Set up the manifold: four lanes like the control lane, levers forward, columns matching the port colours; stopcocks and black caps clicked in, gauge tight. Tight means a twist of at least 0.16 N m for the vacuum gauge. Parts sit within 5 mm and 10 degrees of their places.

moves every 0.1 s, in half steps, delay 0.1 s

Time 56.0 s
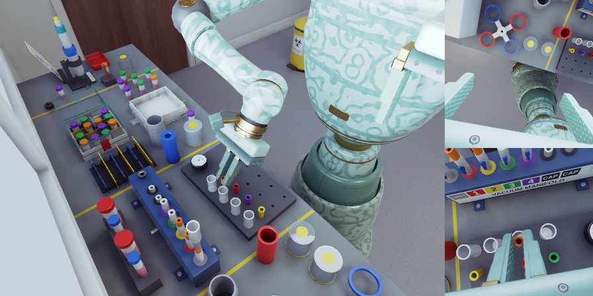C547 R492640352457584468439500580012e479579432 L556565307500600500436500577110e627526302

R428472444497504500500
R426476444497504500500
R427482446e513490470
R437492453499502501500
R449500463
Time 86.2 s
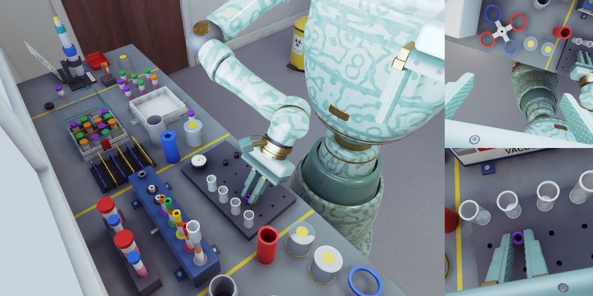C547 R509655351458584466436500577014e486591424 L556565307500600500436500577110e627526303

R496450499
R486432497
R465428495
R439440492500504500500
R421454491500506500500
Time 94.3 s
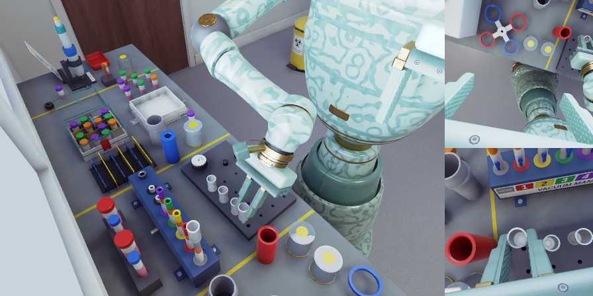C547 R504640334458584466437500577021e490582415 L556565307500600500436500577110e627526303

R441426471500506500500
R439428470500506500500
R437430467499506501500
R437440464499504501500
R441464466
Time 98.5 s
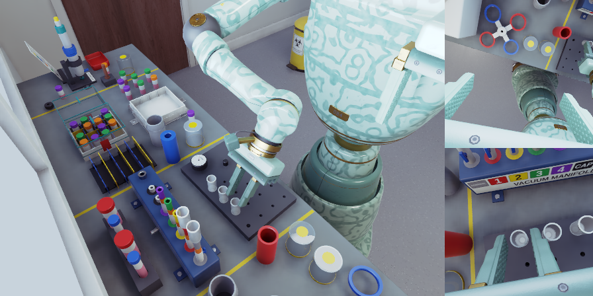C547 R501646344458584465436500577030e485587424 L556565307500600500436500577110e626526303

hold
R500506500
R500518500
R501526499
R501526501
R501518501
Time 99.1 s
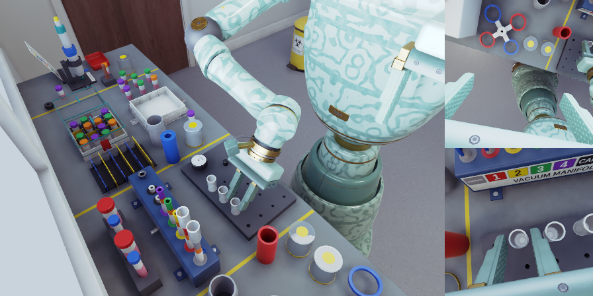C547 R501651344458584465436500577030e486590424 L556565307500600500436500577110e626526303

hold
hold
hold
R500500500500502500488
hold
hold
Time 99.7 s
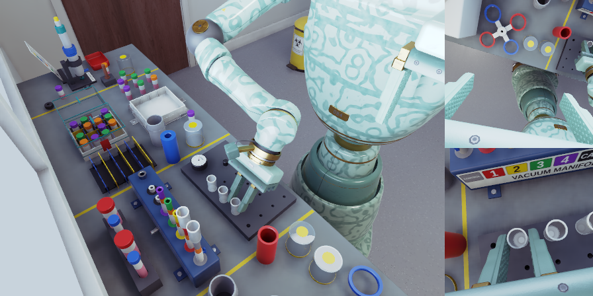C547 R501652344458584466437500577021e486590424 L556565307500600500436500577110e626526303

hold
R500488500
R500470500500498500496e493476499
R490450496500500500500
R475434486
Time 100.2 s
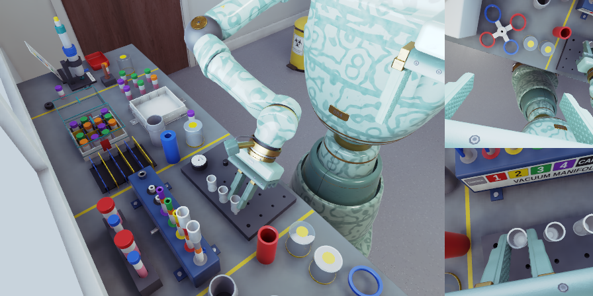C547 R501646344458584466436500577021e485586423 L556565307500600500436500577110e626526303

R461426477500502500500
R451426473500506500500
R448426470500506500500
R447426468500506500500
R444428466
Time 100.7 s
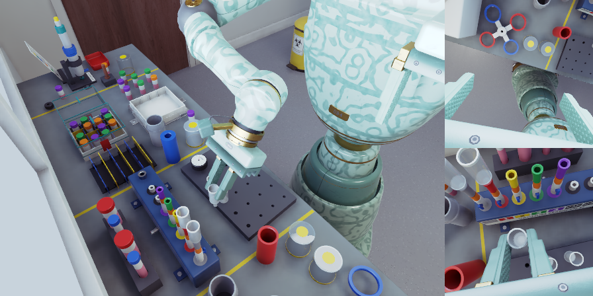C547 R489628337457584467439500579021e483577422 L556565307500600500436500577110e626526302

R442436464499504501500
R442452464499504501500
R445476464
R461494474
R483500489
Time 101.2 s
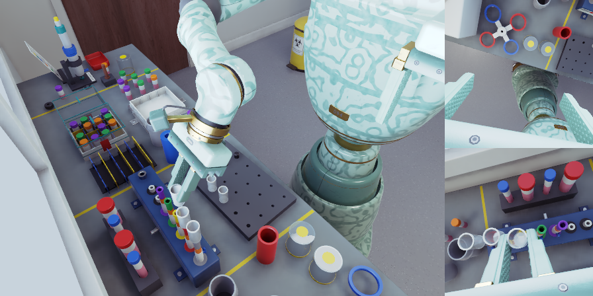C547 R474616327457585469442500581021e486570417 L556565307500600500436500577110e626526303

hold
hold
hold
hold
R500506500
R501514501
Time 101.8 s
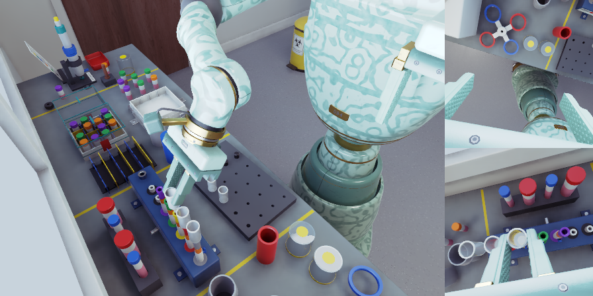C547 R473616327456584468442500581021e486571416 L556565307500600500436500577110e627526303

R501522501
R501524501
R503516500
hold
hold
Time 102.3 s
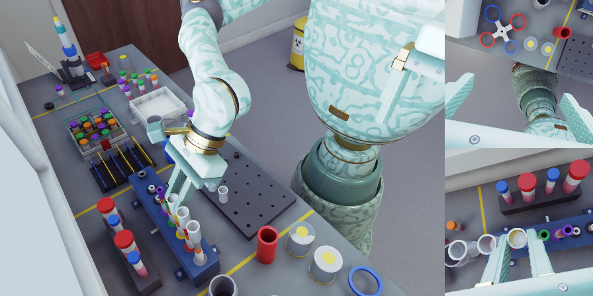C547 R473621327456584468442500581021e487574416 L556565307500600500436500577110e627526303

hold
R500500500501500499510
R500500500501500499504
R503498503500500500500
R518480516
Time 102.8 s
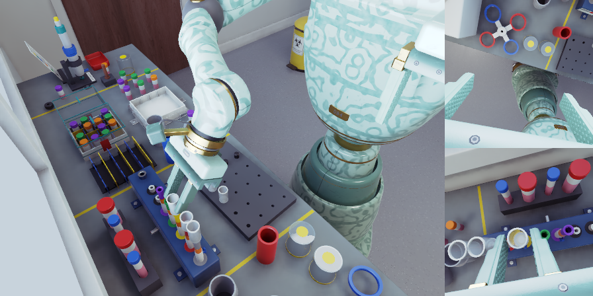C547 R473621327456584469442500581025e487574416 L556565307500600500436500577110e627526303

R534470531e481478521
R541504547500498500500e477494534
R542550554500496500500
R542574557500494500500
R539580557501494499500
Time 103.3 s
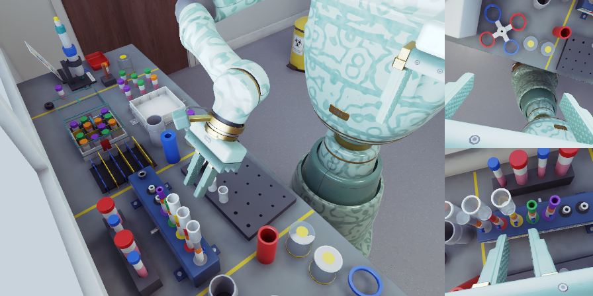C547 R482625337456584467440500580025e482573423 L556565307500600500436500577110e627525303

R541578556501494499500
R542574554501494499500
R541562550
R534546540
R522524523500500500500
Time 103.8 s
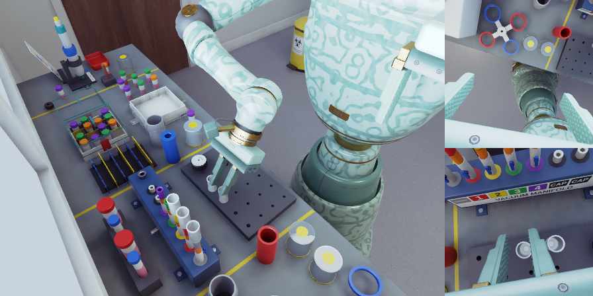C547 R493644351458584466436500577025e480585432 L556565307500600500436500577110e627526302

hold
hold
hold
R500500500500500500505
hold
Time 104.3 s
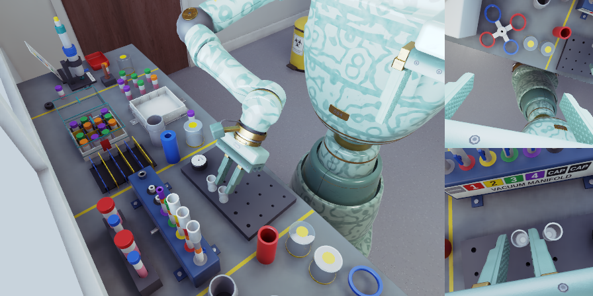C547 R494646353458584466436500577029e480587433 L556565307500600500436500577110e627525302

hold
hold
R499504501
R499516501
R500526500e503508497
R501526501
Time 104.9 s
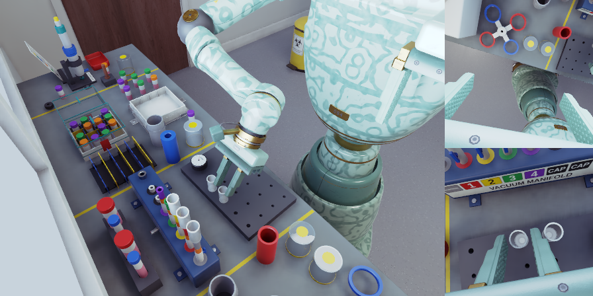C547 R494650353458584466436500577030e481589433 L556565307500600500436500577110e627526303

R501516501
R501506501
hold
hold
R500500500500500500488
hold
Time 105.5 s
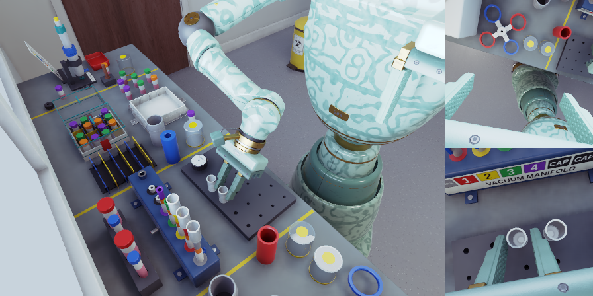C547 R494652353458584466436500577030e481590433 L556565307500600500436500577110e626526303

hold
hold
R501488501500500500496
R501470501
R492450494
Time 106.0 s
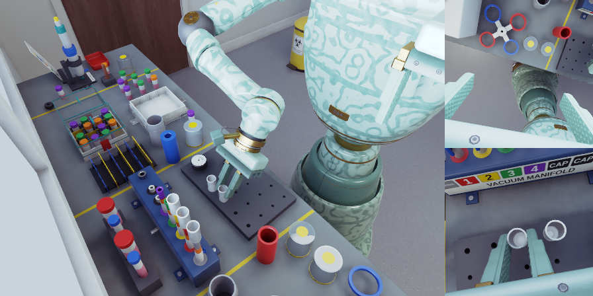C547 R494650353458584466436500577021e481589433 L556565307500600500436500577110e626526303

R478434483
R463428474500504500500
R455426468500506500500
R452426466500506500500
R451426464500506500500
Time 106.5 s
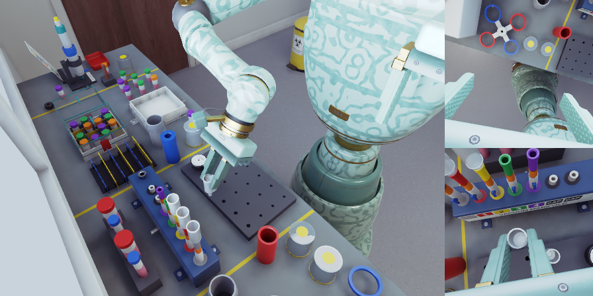C547 R484630346457584467439500579021e479578431 L556565307500600500436500577110e626526303

R449428463500506500500
R445434461499504501500
R445452461499504501500
R448478464
R462494473
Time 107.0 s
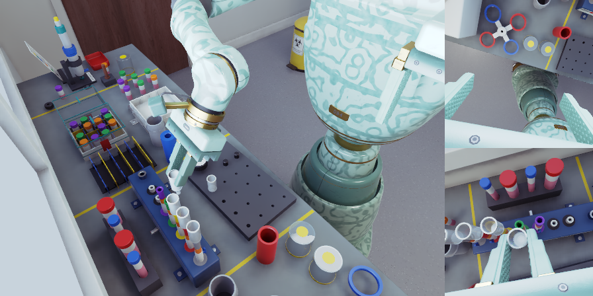C547 R470616335457585469442500582021e481571424 L556565307500600500436500577110e626526303

R483500489
hold
hold
hold
R500500500
R500500500
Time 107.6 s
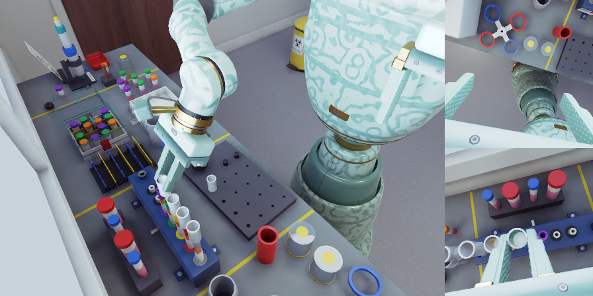C547 R468616334456584469442500582021e482571424 L556565307500600500436500577110e626526303

R501506501
R501514501501500501500
R500520500
R501524499
R501516501
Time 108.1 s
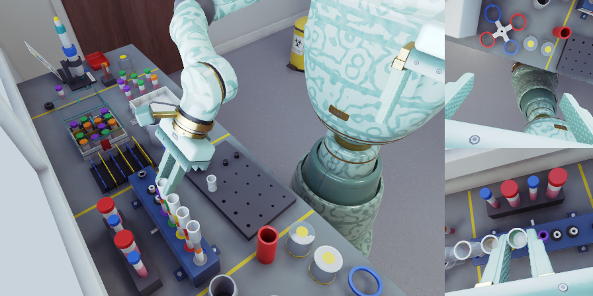C547 R468620334456584470442499582021e482573423 L556565307500600500436500577110e627526303

hold
hold
hold
R500500500501500499510
R500500500501500499504
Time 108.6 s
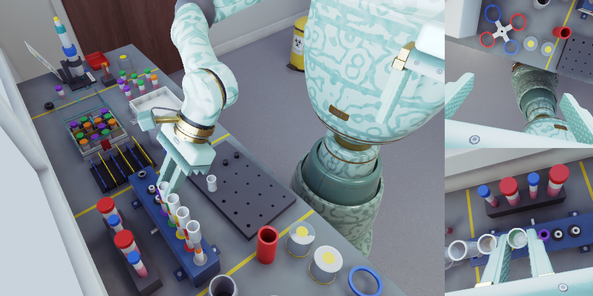C547 R468621334456584469442499582021e482574423 L556565307500600500436500577110e627526303

R510490510e494488508
R527472524e487476518
R536484540499498501500
R538530553500496500500
R536564560500494500500
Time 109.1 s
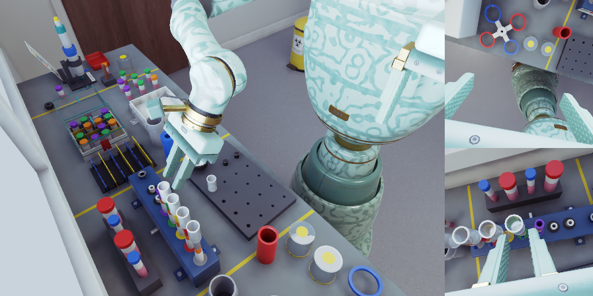C547 R474619340456584469441499581025e479572429 L556565307500600500436500577110e627526303

R535576561500494500500
R536578560499494499500
R535576558499494499500
R536568554501496499500
R535554547501498499500
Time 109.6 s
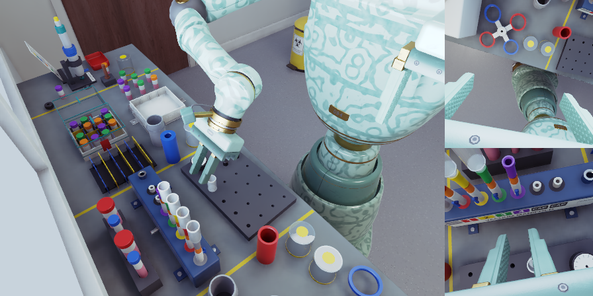C547 R483640356458584466437500578025e476584442 L556565307500600500436500577110e627526302

R528534531
R514516514
hold
hold
R500498500
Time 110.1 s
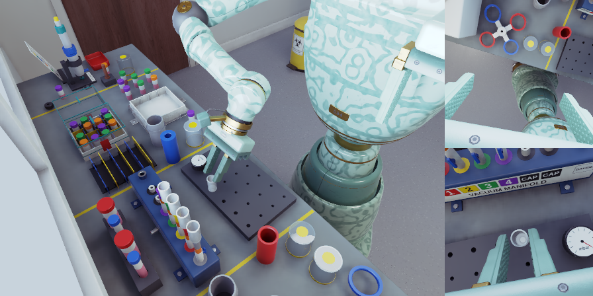C547 R487646361458584466437500577025e476587444 L556565307500600500436500577110e627526303

R500498500500500500505
hold
hold
hold
R500506500
R500518500
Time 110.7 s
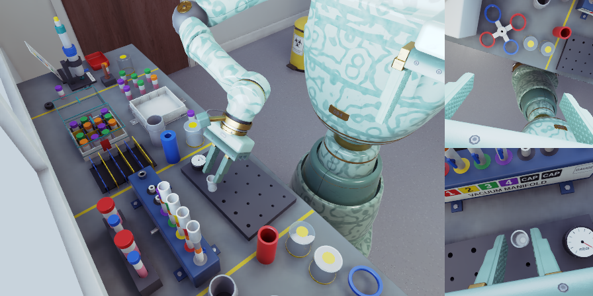C547 R487646361458584466437500577030e476587444 L556565307500600500436500577110e627526303

R500524500
R501524501e503506497
R500518503
hold
hold
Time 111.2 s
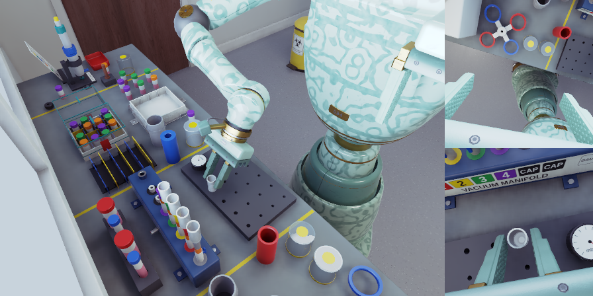C547 R487652361458584466437500577030e477589443 L556565307500600500436500577110e627526303

R500498500
hold
R500498500500500500488
hold
hold
hold
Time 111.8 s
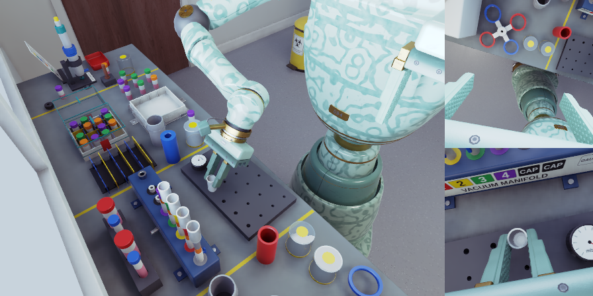C547 R487652361458584466437500577021e477589443 L556565307500600500436500577110e627526303

R501490501
R501470501500500500496
R493450493
R479436481
R469428471500502500500
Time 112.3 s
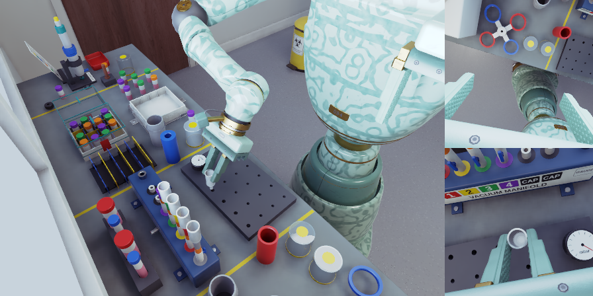C547 R485642359458584466437500577021e476584443 L556565307500600500436500577110e627526303

R461426466500506500500
R458426463500508500500
R455426463500506500500
R452430460499504501500
R449436457499506501500
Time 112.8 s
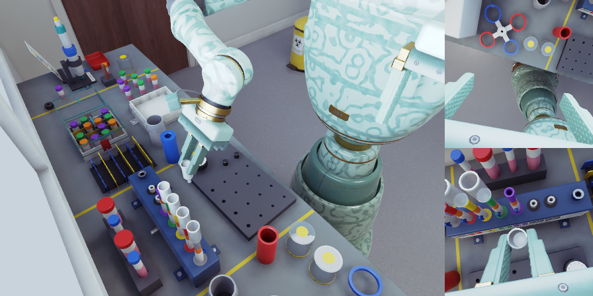C547 R473622349457584468441500580021e475574437 L556565307500600500436500577110e626526303

R451454459
R452478463
R462494473
hold
R497500500
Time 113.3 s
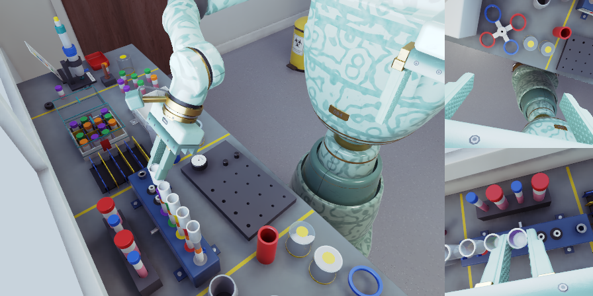C547 R463616341457584469442500582021e478571431 L556565307500600500436500577110e627526303

hold
hold
hold
R500506500
R500512500501500501500
R500518500
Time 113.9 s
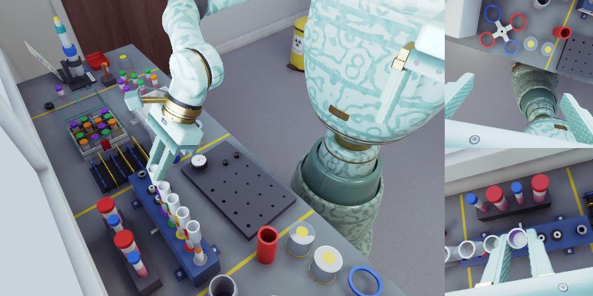C547 R463617341456584469442500582021e478572431 L556565307500600500436500577110e627526303

R501522501501500501500
R501516501
hold
hold
hold
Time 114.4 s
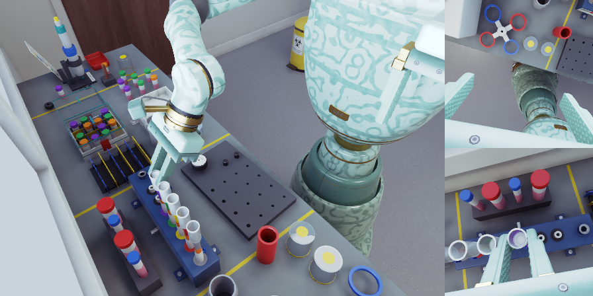C547 R463621341455584469442499582021e478574430 L556565307500600500436500577110e627526303

R501500501500500500510
R501500501500500500504
R503496503
R518478516e493480510
R538468533
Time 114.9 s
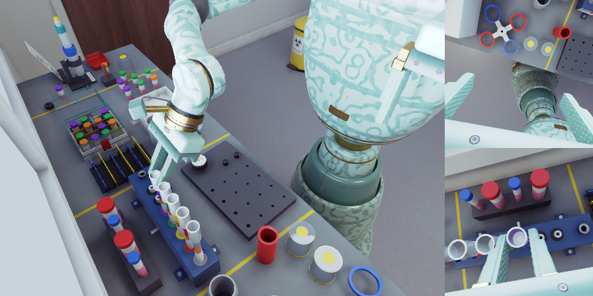C547 R463621341455584469442499582025e478574431 L556565307500600500436500577110e626526302

R549496553
R556534566501498499500
R556556571501496499500
R557562573500496500500
R557562573499496499500
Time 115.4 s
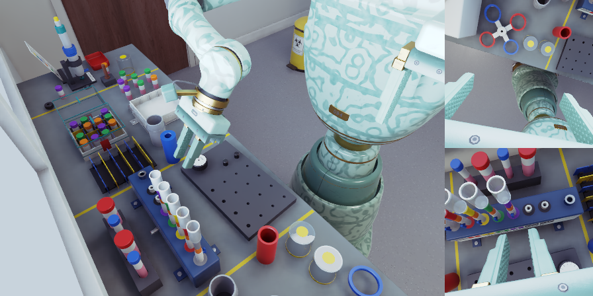C547 R477626357456584468440499580025e474575443 L556565307500600500436500577110e626526302

R557562573500496497500
R556564571501496499500
R555562570
R556562571500496500500e505536534
R556558568
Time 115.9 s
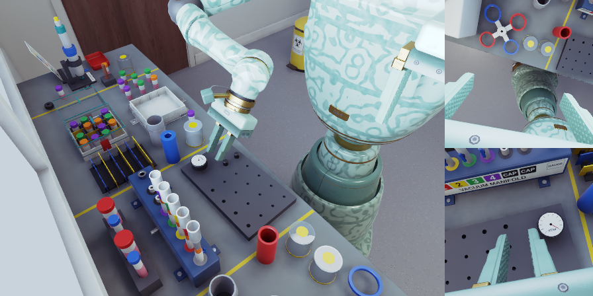C547 R492643376457584466438500578025e474586455 L556565307500600500436500577110e627526303

R550550560
R542540546
R525522526
hold
hold
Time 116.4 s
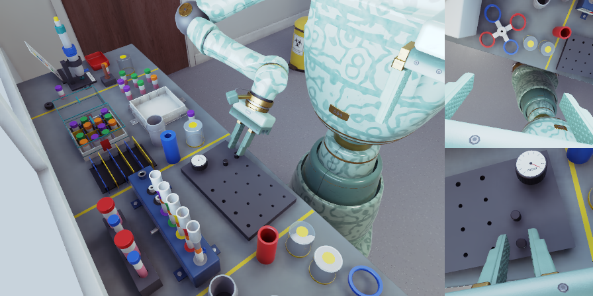C547 R503654388457584466437500577025e476593459 L556565307500600500436500577110e627526302

hold
hold
R500518500500498500500
R499534499
R497526500
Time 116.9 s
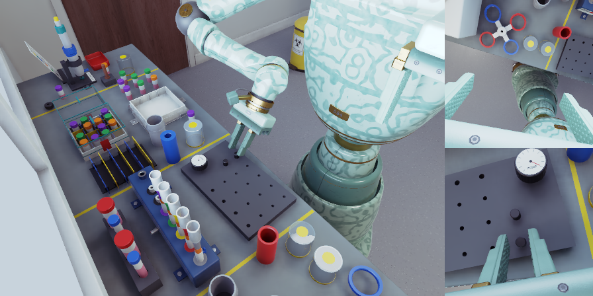C547 R502657388458584466436499577025e477595459 L556565307500600500436500577110e627526303

hold
hold
hold
R501498501500500500475
hold
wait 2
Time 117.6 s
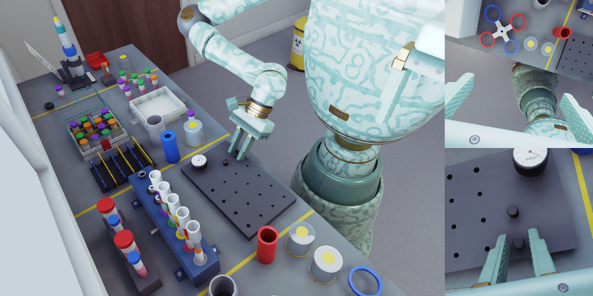C547 R502659388458584466436499577025e477595459 L556565307500600500436500577110e627526303

hold
hold
hold
hold
R500490500
R500470500e493482496
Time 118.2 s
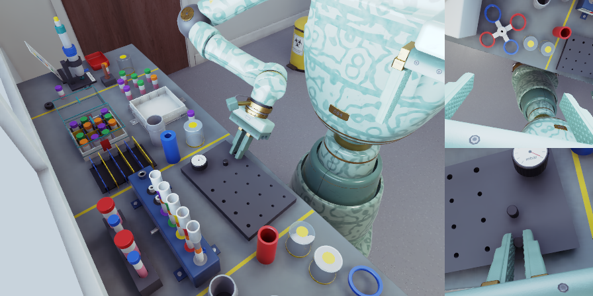C547 R502658388458584466436499577012e477595459 L556565307500600500436500577110e627526303

R486458486e489470491
R462458464500502500500e489466486
R441464446500504500500e490466482
R431470436500504500500e492470477
R428474433500504500500e495474474
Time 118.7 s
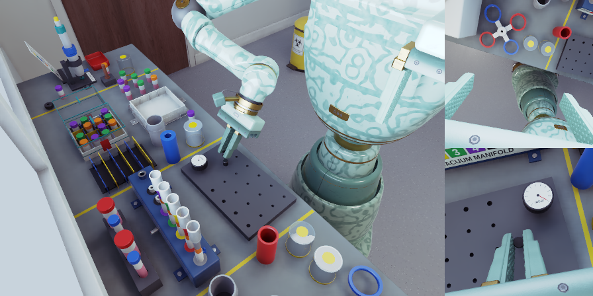C547 R491648377457584467438499578012e474587455 L556565307500600500436500577110e627526303

R426476433500504500500e497478472
R424476431499504501500e500480469
R427478431
R427478431497504500500
R426480433
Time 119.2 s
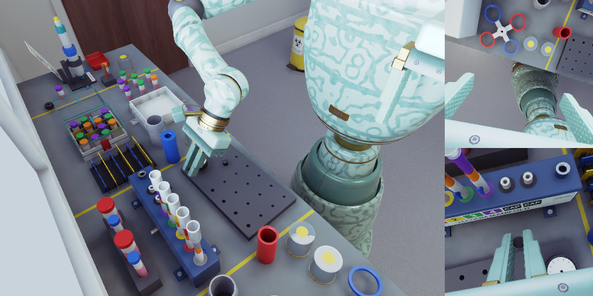C547 R470642358456584468441500581012e474582445 L556565307500600500436500577110e626526303

R427488440500502500500
R437500450
R456504467
R482502487
hold
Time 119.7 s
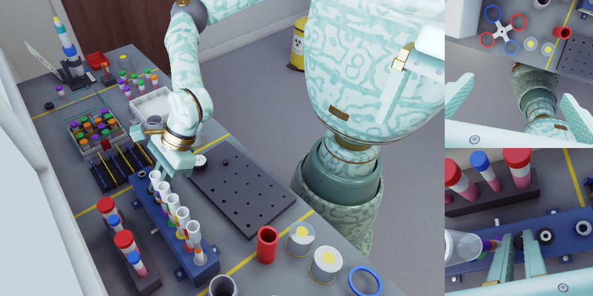C547 R456641347456584469442500581012e477582437 L556565307500600500436500577110e626526303

hold
hold
hold
hold
R501502501
hold
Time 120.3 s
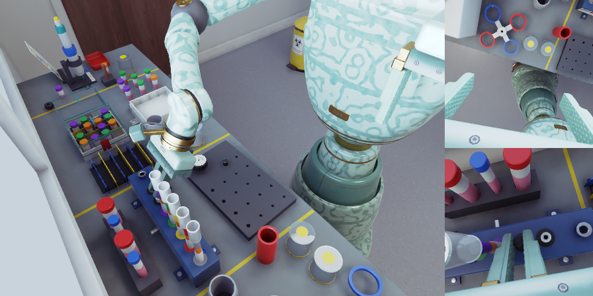C547 R457641347456584468442500581012e477582437 L556565307500600500436500577110e627526303

hold
hold
R500504500
R500510500
R500516500
R500518500
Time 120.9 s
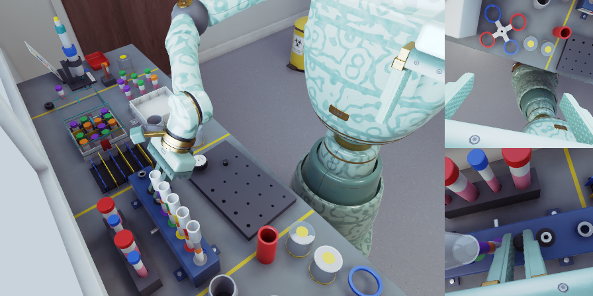C547 R457643347456584469442500581012e477583436 L556565307500600500436500577110e627526303

R501526501
R501530501e504508493
R501534501
hold
hold
